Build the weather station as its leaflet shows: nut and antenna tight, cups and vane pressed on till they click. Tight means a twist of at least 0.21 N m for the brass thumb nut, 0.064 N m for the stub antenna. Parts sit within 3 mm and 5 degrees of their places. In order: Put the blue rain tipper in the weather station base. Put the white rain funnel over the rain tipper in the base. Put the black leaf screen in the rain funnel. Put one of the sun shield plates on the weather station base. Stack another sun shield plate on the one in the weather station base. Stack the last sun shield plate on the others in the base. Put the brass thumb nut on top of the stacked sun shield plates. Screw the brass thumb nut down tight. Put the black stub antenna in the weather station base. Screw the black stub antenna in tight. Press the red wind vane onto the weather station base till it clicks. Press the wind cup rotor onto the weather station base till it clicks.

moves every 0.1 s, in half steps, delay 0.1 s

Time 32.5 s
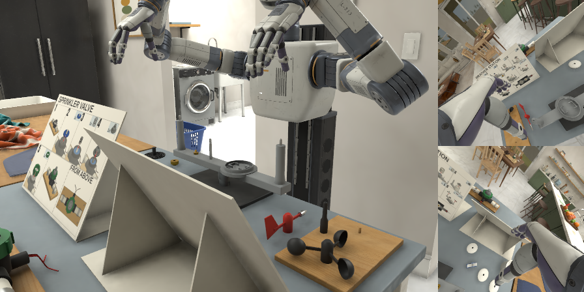C517 R444513505500600500426500433096t515488623i521606624m504606625r487607622l472604602e444505592 L529518450500600500574500567096t515512623i521394624m504394625r487393622l472396602e600530450

hold
Rm500498500
Ri498500500m500481499r500489501l500498501
Ri496500500m500456485r500458494l502476507
Ri495500500m502446462r502437467l506446496
Rm502461457r503451448l507440468
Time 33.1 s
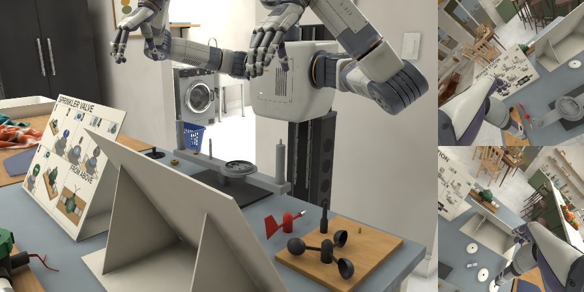C517 R444513505500600500426500433080t515488623i517606624m504560608r488560612l474575609e444505592 L529518450500600500574500567096t515512623i521394624m504394625r487393622l472396602e600530450

Ri498500500m502484470l505463455
Rl501490466
Rm500499494l500500486
Rt500501500i500499500m500500496r500501495l500501494
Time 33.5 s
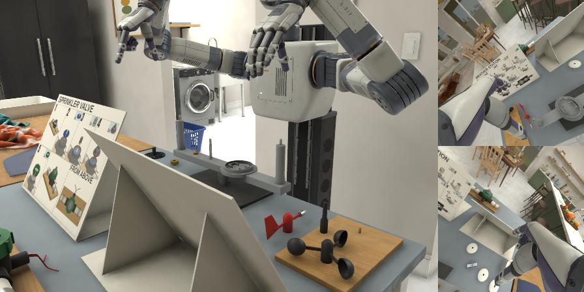C517 R444513505500600500426500433072t515488623i515605624m506544577r490539570l478538563e444505592 L529518450500600500574500567096t515512623i521394624m504394625r487393622l472396602e600530450

R502514500500496500500t500512501i500489501
R502536500502492500500t500515501i500487501
R504568500502486500500t500514501i500485501
R504594500504482498500t500513500i500486500
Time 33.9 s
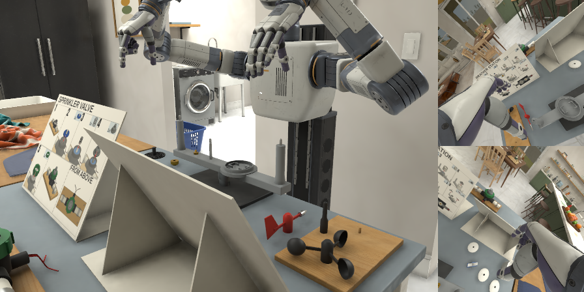C517 R444519505500600501429500429050t515502624i515591625m506544575r490540566l479539560e443509593 L529518450500600500574500567096t515512623i521394624m504394625r487393622l472396602e600530450

R506612502504478498500t500513500i500487500
R506616502504476498500t500512500i500489500
R508616500504476498500t500509500i500492500m500500499r500500499l500500499
R510616500504476496500t500502500i500497500r500499500l500501500
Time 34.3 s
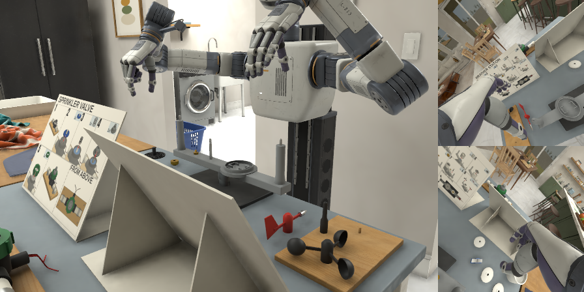C517 R446541505501600504441503420028t515517625i515576625m506544574r490540566l479539560e439521598 L529518450500600500574500567096t515512623i521394624m504394625r487393622l472396602e600530450

R508614500504476496500t500501500
R508616502504476498500t501509498i501489498m500500499r500500499l501500499
R508616502502476498500t500501500i500499500m500500501r500501500l501500500
R508616500502476498500i499503500
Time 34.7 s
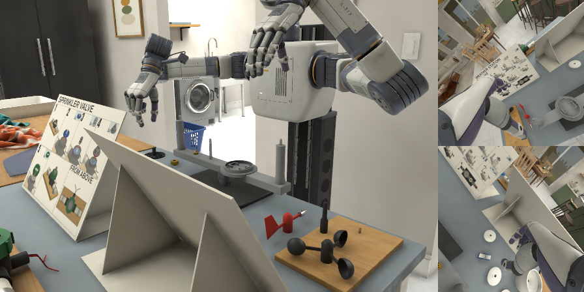C517 R447563505501600507454506411019t516522624i516569624m506544573r490540565l479539559e438532603 L529518450500600500574500567096t515512623i521394624m504394625r487393622l472396602e600530450

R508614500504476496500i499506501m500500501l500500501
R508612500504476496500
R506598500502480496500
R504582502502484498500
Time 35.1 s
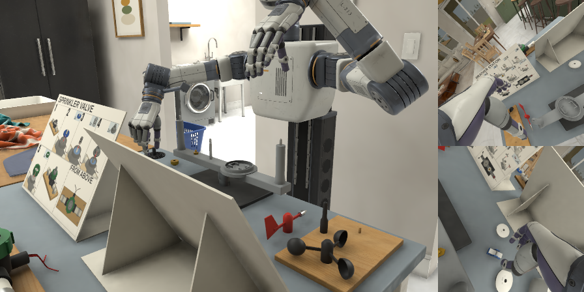C517 R449584505503600509469510405026t515518624i515575625m506544574r490541566l479539560e439543605 L529518450500600500574500567096t515512623i521394624m504394625r487393622l472396602e600530450

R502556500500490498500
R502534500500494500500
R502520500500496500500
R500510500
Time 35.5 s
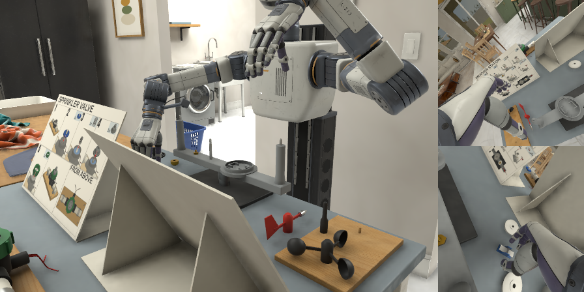C517 R449592505503599510474510404026t515518624i515575625m506544574r490541566l479539560e439546606 L529518450500600500574500567096t515512623i521394624m504394625r487393622l472396602e600530450

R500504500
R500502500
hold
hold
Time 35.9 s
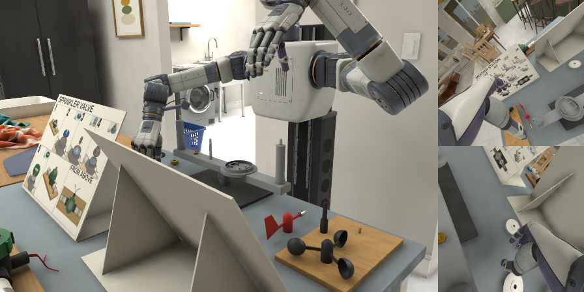C517 R449593505503599510475510404026t515518624i515575625m506544574r490541566l479539560e439547606 L529518450500600500574500567096t515512623i521394624m504394625r487393622l472396602e600530450

R496498498
R478494494498498500500
R456490486494498502500
R426484478492496502500
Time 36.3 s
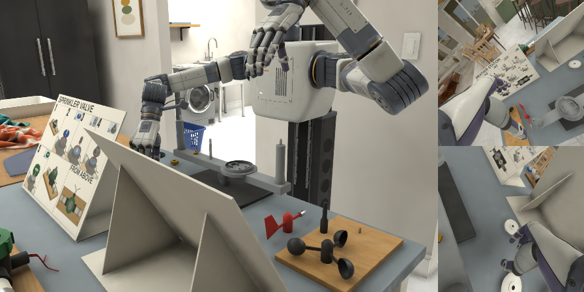C517 R445592504502600509475509403026t515518624i515575625m506544574r490541566l479539560e439546606 L529518450500600500574500567096t515512623i521394624m504394625r487393622l472396602e600530450

R410484472490496502500
R414490474490496502500
R434504480490498502500
R458512488
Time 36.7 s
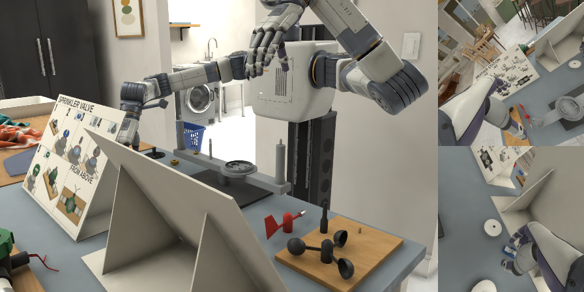C517 R430590499501600502478503403026t515518624i515575625m506544574r490541566l479539560e440546604 L529518450500600500574500567096t515512623i521394624m504394625r487393622l472396602e600530450

R480516494496500502500
R494512498
R498508500498500502500
R500504500
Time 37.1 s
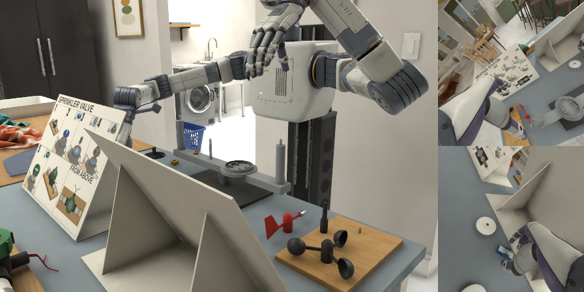C517 R427593498500600501478501402026t515518624i515575625m506544574r490541566l479539560e440547604 L529518450500600500574500567096t515512623i521394624m504394625r487393622l472396602e600530450

R500502500
hold
hold
R496512498
R494524498
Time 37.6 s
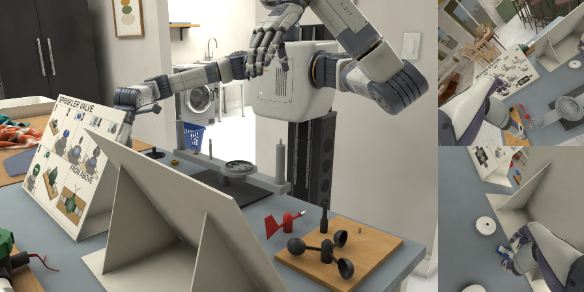C517 R427593498500600500478500402026t515518624i515575625m506544574r490541566l479539560e440547604 L529518450500600500574500567096t515512623i521394624m504394625r487393622l472396602e600530450

R492532496500498500500
R492526498
R494514498
R498506500
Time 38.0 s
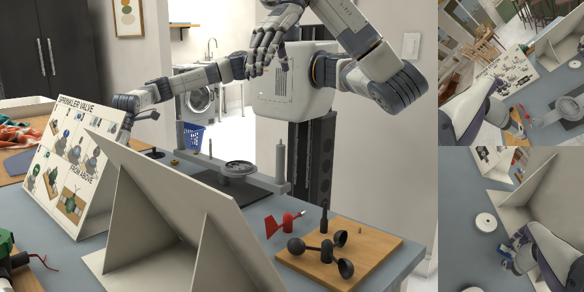C517 R425598498500600500479500402026t515518624i515575625m506544574r490541566l479539560e441549603 L529518450500600500574500567096t515512623i521394624m504394625r487393622l472396602e600530450

hold
Rt500507500i500494500
Rt500514500i500488500
Rt500513500i500488500
Rt500506500
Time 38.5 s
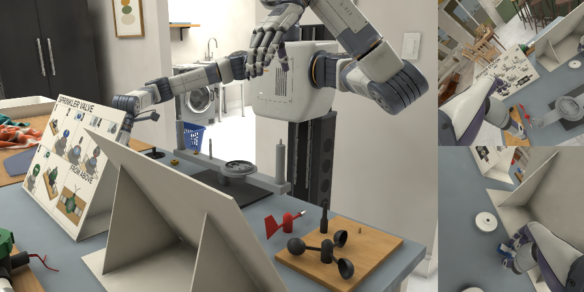C517 R425599498500600500479500402013t515528625i515567626m506544574r490541566l479539560e441550603 L529518450500600500574500567096t515512623i521394624m504394625r487393622l472396602e600530450

Rt500505498i500494498m500500499r500500499l500500499
Rt501510497i502489497m500500497r500500497l500500497
Rt501515495i502485495
R500496500m500500497r500500497l501500497
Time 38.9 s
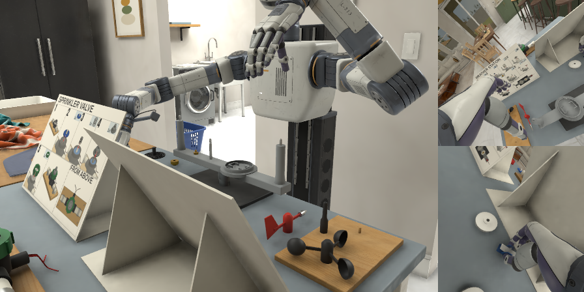C517 R425599498500600500479500402006t515531624i516562625m506544572r490541564l479539558e441550603 L529518450500600500574500567096t515512623i521394624m504394625r487393622l472396602e600530450

R502492500t501515495m500500497r500500497
R508476498500504500500m500500497l501501498
R522460494500508500500m500500497r500500497l500500498
R552446486500514500500
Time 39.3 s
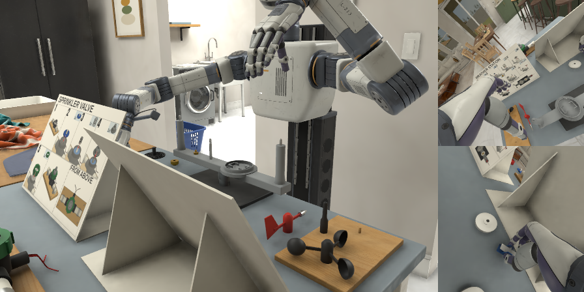C517 R426596497500600500477500403006t515532624i515562625m506544569r490540561l479540555e440548603 L529518450500600500574500567096t515512623i521394624m504394625r487393622l472396602e600530450

R582446480500518500500m500500497r500500497l500500498
R606454472500522500500e506492466
R612462470500522500500m500500497r499501498l500501498
R616470470500522500500
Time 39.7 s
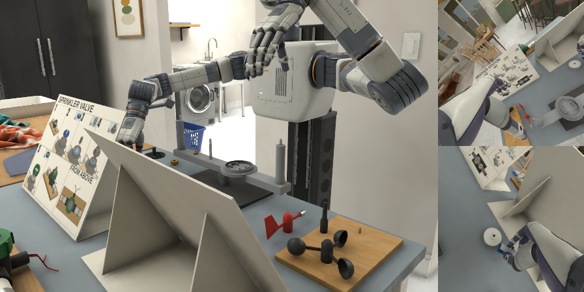C517 R442586493500600500465500406006t515532624i515562625m506544566r491540558l479540553e441546597 L529518451500600500574500567096t515512623i521394624m504394625r487393622l472396602e600530450

R616472470500522500500m500501498r500501499l500501499
R616474470500522500500
R616472470500522500500m500501499r500501499l500501499
R618474470502522498500
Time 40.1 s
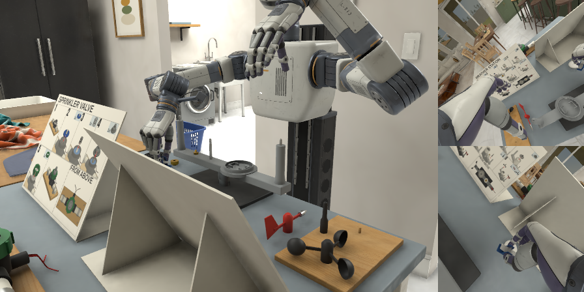C517 R464581488500600499452499412006t515532624i515562625m506545563r490541557l478541552e445544584 L529518450500600500574500567096t515512623i521394624m504394625r487393622l472396602e600530450

R616474470502522500500
R616474470500522500500
R618472470500522500500e562486408
R616474472500522500500e568474410
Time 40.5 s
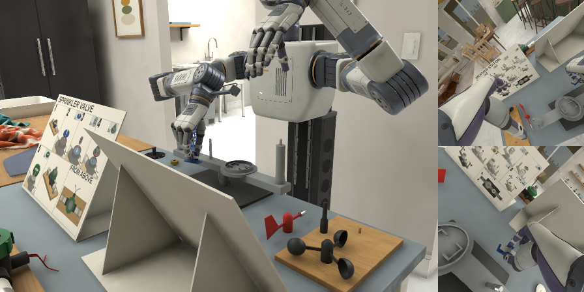C517 R487576482500600500440500420006t515532624i515562625m506545563r490542556l478542551e455541567 L529518450500600500574500567096t515512623i521394624m504394625r487393622l472396602e600530450

R614480472500522500500e570446414
R600492476500518500500e564432430
R582502480502514500500e558436444 Le502498500
R550510488502510500500e540464464
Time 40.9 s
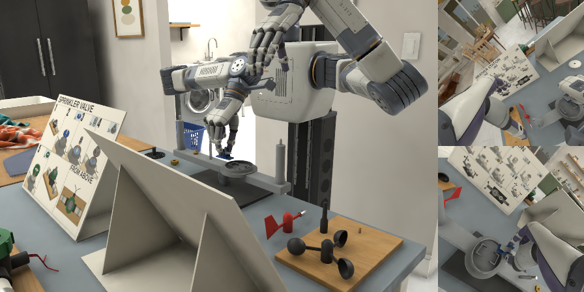C517 R507573477500600500429500429006t515532624i515562625m506545563r490542556l478542551e467530553 L529518450500600500574500567096t515512623i521394624m504394625r487393622l472396602e601530450

R526518494500506500500
R508512496500504498500
R502510498
hold
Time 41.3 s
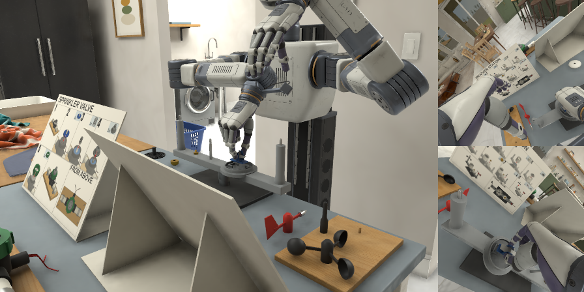C517 R513575476500600500426500432006t515532624i515562625m506545563r490542556l478542551e471529551 L528518450500600500574500567096t515512623i521394624m504394625r487393622l472396602e600530450

hold
hold
hold
R498504500498500502500
R500508500498502504500
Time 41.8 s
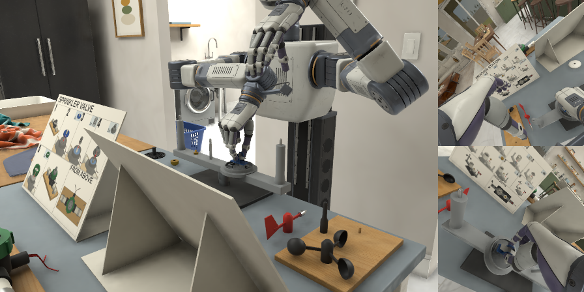C517 R513576476500600500426500432006t515532624i515562625m506545563r490542556l478542551e471529551 L529518450500600500574500567096t515512623i521394624m504394625r487393622l472396602e600530450

R500512500
R500512500
R498512500
R500512500
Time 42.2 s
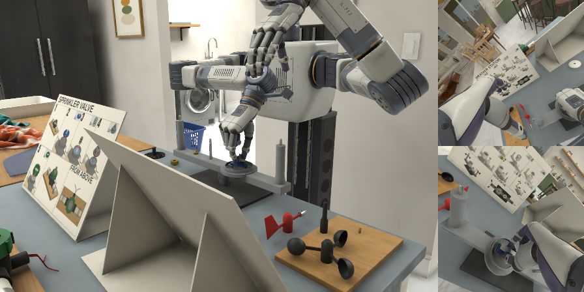C517 R512578476499600500426499433006t515532624i515562625m506545563r490542556l478542551e471530550 L529518450500600500574500567096t515512623i521394624m504394625r487393622l472396602e600530450

R500512500
R500512500
R500510500
R500500500
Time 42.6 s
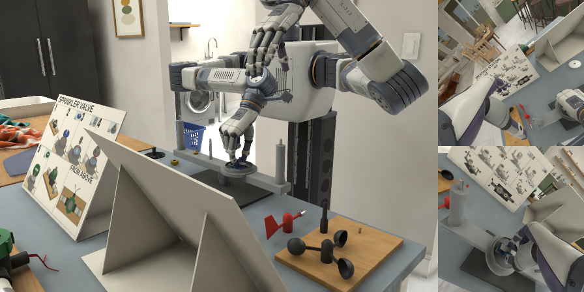C517 R512580476499600499426498433006t515532624i515562625m506545563r490542556l478542551e471531550 L529518451500600500574500567096t515512623i521394624m504394625r487393622l472396602e600530450

hold
R500500500500500500500
hold
R500500500
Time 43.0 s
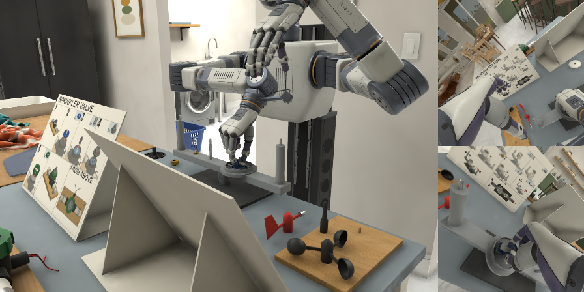C517 R513580476499600499426498433006t515532624i515562625m506545563r490542556l478542551e471531550 L529518450500600500574500567096t515512623i521394624m504394625r487393622l472396602e600530450

hold
Rt502512497i502488496r500501499
Rt501505499i501495499r500501500
R500498500t500499500i500501500r500499500
R500492500t500498500i500503500r500499500
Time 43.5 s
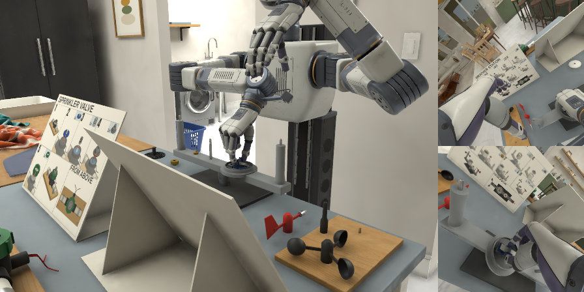C517 R513580476499600499426498433008t515531624i515563625m506545563r490542556l478542551e471531550 L529518450500600500574500567096t515512623i521394624m504394625r487393622l472396602e600530450

R500486500t500496500i500504500
R498470500t500491500i500509500m500498503r500499502l500499503
R496454502i500507500m500499504r500499506e500464500
R480438510m500498508r500500505l501498506e484442514
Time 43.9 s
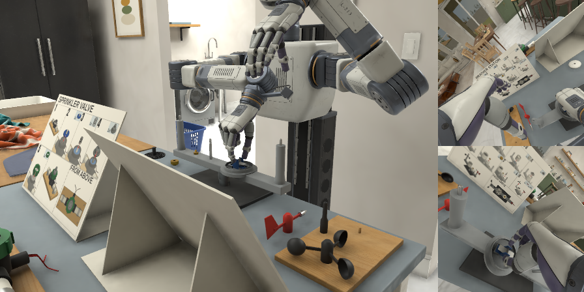C517 R512575476499600499426498433019t515523624i515571625m506544566r490541559l478541553e471528550 L529518450500600500574500567096t515512623i521394624m504394625r487393622l472396602e600530450

R460432522t500497500i500503500m500499507r500500503e468438530
R432440536t500486500i500514500m500500506r500500502l500500503e450430552
R410454546t500475500i499525500r500500502l500500502e436446570
R396468552t501472499i500529498r500500502l500500502e430466580
